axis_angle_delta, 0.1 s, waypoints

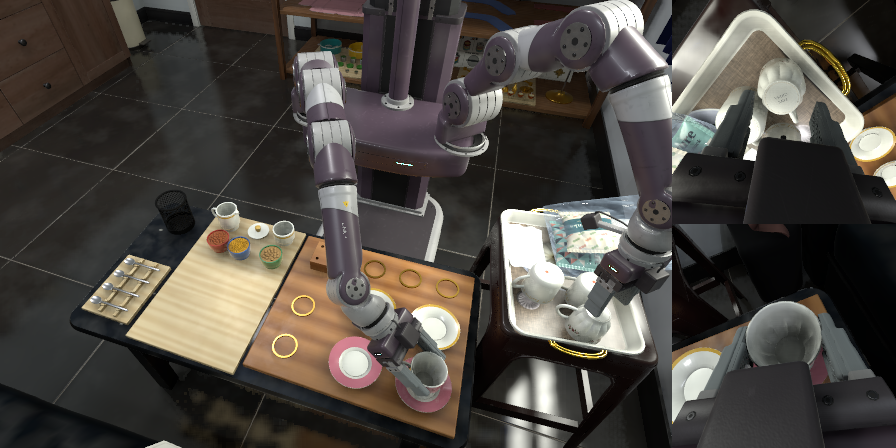R 592 232 92, 17 77 -62, 98 -22 0, 67. L 404 508 194, 8 6 -99, 65 -76 1, 58. Base. Camera 937 179 822, -64 -23 -73, -33 94 -1

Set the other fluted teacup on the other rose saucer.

right position: -0.1 0.0 0.1; rotation: 0.92 0.22 -0.31 0.5; gripper: 5.4
left position: -0.1 0.0 0.0; rotation: -0.57 0.82 0.05 0.1
base: 0.0 0.0 0.0
